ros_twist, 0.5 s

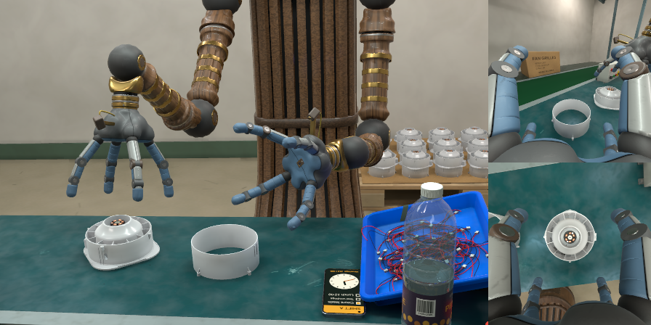R 853 -350 135, 34 -5 -94, -76 -61 -24, 195, tips 0 -110 179, 109 0 179, 0 109 179, -109 0 179. L 852 -34 178, 73 -67 12, -54 -47 70, 195, tips 0 110 179, 110 0 179, 0 -130 167, -131 0 167. Camera 2053 138 636, -93 -16 -34, -15 99 -6

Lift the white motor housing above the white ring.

right_twist: {linear: {x: 0.031, y: -0.008, z: -0.034}, angular: {x: 0.04, y: 0.29, z: 0.00}}
right_gripper: {position: 0.188}
right_thumb: {thumb_x: 0.000, thumb_y: 0.012, thumb_z: 0.000}
right_index: {index_x: -0.013, index_y: 0.000, index_z: 0.000}
right_middle: {middle_x: 0.000, middle_y: -0.013, middle_z: 0.000}
right_ring: {ring_x: 0.013, ring_y: 0.000, ring_z: 0.000}
left_twist: {linear: {x: 0.061, y: -0.073, z: -0.015}, angular: {x: 0.00, y: 0.00, z: 0.00}}
left_gripper: {position: 0.195}
left_thumb: {thumb_x: 0.000, thumb_y: 0.000, thumb_z: 0.000}
left_index: {index_x: 0.000, index_y: 0.000, index_z: 0.000}
left_middle: {middle_x: 0.000, middle_y: 0.000, middle_z: 0.000}
left_ring: {ring_x: 0.000, ring_y: 0.000, ring_z: 0.000}
